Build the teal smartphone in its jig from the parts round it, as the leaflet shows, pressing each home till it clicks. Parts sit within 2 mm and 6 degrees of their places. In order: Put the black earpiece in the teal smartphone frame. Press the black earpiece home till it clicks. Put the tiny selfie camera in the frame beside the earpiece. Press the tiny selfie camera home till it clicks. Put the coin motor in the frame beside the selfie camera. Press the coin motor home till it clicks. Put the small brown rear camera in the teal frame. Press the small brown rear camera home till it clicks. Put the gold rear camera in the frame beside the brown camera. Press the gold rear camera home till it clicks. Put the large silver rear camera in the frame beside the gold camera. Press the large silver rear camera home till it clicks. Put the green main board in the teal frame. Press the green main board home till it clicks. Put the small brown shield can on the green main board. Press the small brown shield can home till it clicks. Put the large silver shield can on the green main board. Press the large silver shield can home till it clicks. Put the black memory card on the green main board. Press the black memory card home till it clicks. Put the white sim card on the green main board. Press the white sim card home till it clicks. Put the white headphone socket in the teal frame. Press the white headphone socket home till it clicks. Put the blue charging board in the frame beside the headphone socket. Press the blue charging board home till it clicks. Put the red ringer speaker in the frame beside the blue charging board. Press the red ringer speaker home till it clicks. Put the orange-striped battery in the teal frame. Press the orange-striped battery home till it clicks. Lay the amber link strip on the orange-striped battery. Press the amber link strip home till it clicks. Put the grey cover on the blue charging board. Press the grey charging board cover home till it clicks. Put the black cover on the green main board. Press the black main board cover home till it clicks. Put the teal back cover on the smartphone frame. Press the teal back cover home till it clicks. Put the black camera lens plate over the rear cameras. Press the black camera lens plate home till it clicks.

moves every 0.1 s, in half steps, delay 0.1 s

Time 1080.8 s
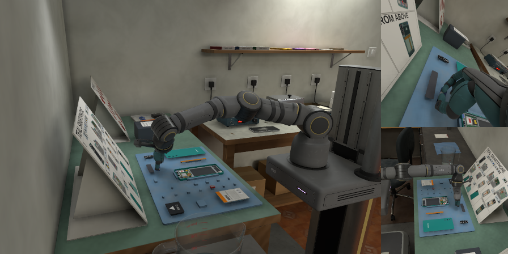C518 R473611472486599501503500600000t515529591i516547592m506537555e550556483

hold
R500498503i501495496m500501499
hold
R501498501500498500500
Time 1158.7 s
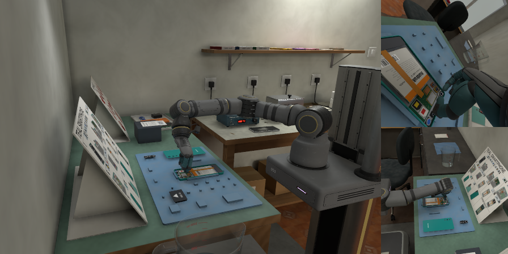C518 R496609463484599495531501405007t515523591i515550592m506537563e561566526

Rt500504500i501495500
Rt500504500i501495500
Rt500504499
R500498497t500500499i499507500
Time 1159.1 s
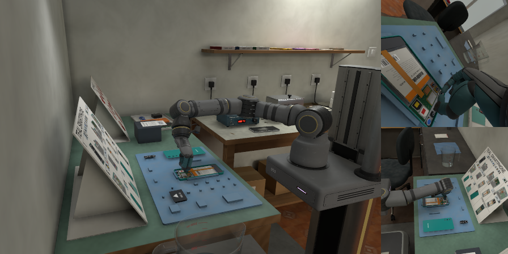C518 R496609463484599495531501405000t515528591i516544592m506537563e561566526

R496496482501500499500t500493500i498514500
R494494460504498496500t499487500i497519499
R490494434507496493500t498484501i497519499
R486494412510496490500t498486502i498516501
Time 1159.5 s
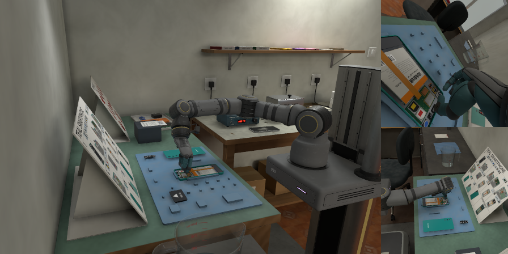C518 R496608460484599496531501405010t514524591i515555592m506537563e560566525

R484496400513496490500t499489502
R484498394514496489500
R484502391514494489500i500502501
R486506395513494490500
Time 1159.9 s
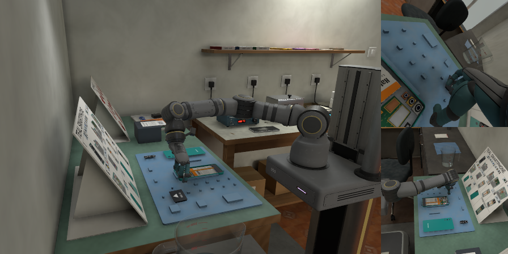C518 R494608446490600502534505406032t513509593i513570593m506537563e553563510

R487508414510496493500
R491508441507498496500
R496506467
hold
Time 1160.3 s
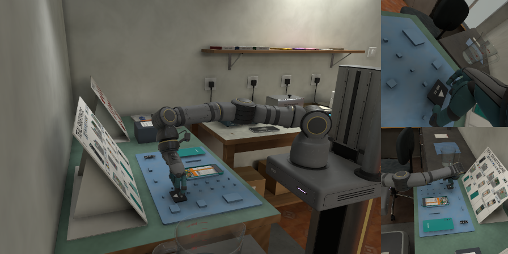C518 R492609431495600508537509407034t513508593i513571593m506537563e548563491

R499500496500500500500
hold
hold
hold
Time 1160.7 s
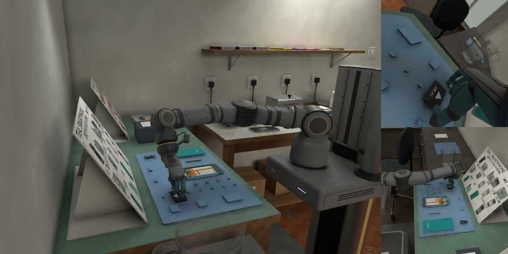C518 R491609430496600509537510408034t513508593i513571593m506537563e548564488

hold
R504508504
R507514504500498500500
R507520504
R506518503
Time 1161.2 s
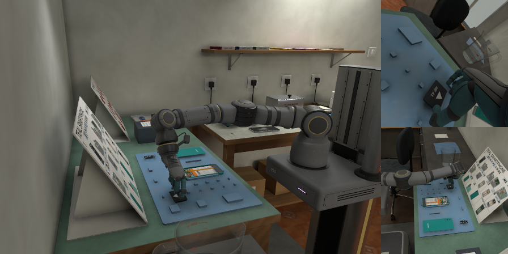C518 R492610430496600509537510408034t513508593i513571593m506537563e548564489

R501514501e500516506
R501510501e501516507
R500506500e501508501
hold
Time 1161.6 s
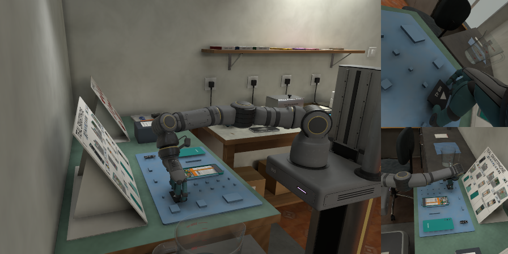C518 R492613430496600508538509408034t513508593i513571593m506537563e548566490

hold
hold
hold
Rt500502499i500497498
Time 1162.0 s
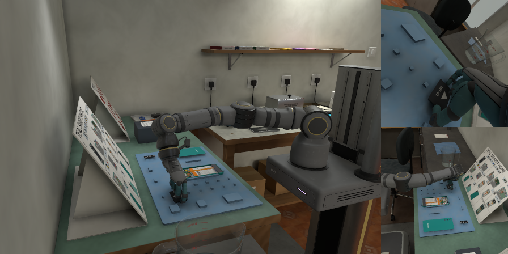C518 R492614430496600508538509408032t513508592i513570593m506537563e548566490

Rt500505498i500495498
hold
Rt499500500i500501500
Rt500501500i501498500m500500499
Rt500502500i501496499m500500497
hold
R499498501m500500497
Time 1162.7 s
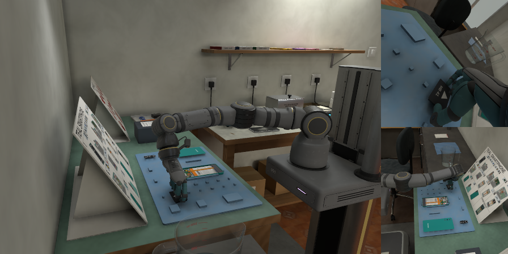C518 R492614430496600508538509408030t513510592i513569592m506537562e548566490

R499494501497500500500t500504499m500500497
R499488501
R501482501m500500497
R501478501500500500500
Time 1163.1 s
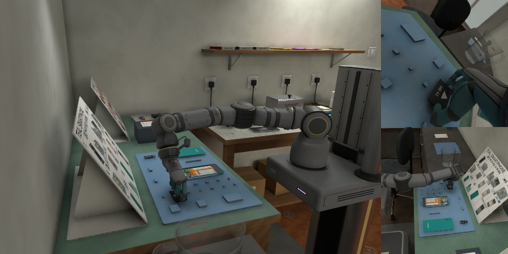C518 R492613430496600508538509408030t513510592i513569592m506537558e548566490

R501478501
R500484500
R500490500
hold
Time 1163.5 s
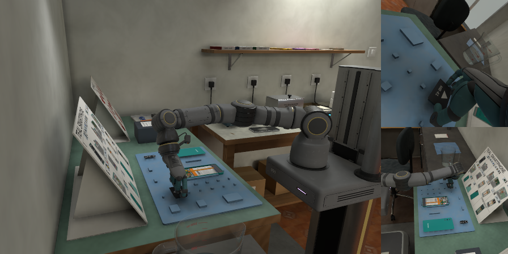C518 R492610430496600508538509408030t513510591i513569592m506537556e548564490

hold
hold
R501496518
R504494538499502499500
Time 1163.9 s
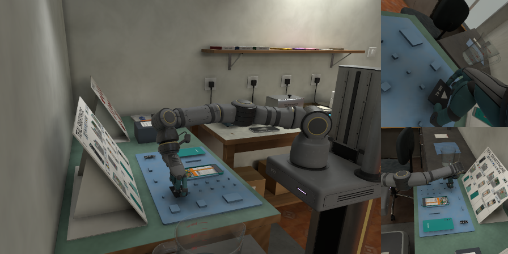C518 R492609430496600508538509408030t513510591i513569592m506537556e548564490

R507494566497504497500
R510494586496506496500
R511496599497506494500e516506586
R513496603496506493500
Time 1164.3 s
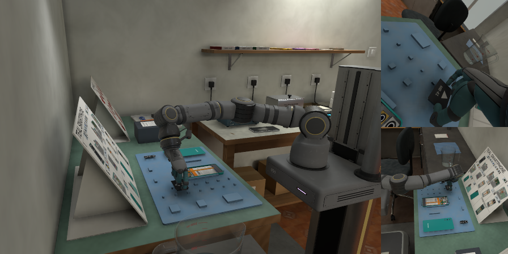C518 R494609440497600506536507407030t513510591i513569592m506537556e549563498

R513500606496504493500
R511502605496504493500
R511506599497504494500
R510508589497504494500
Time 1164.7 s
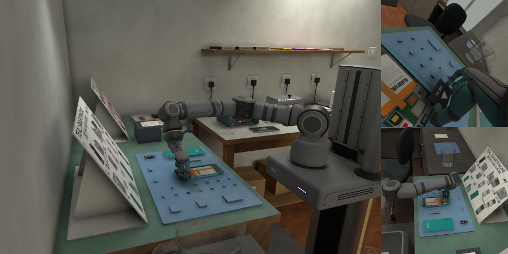C518 R496609457501600504533504406030t513510591i513569592m506537556e553564512

R509512571499504496500
R507512549
R506508528499502499500
hold
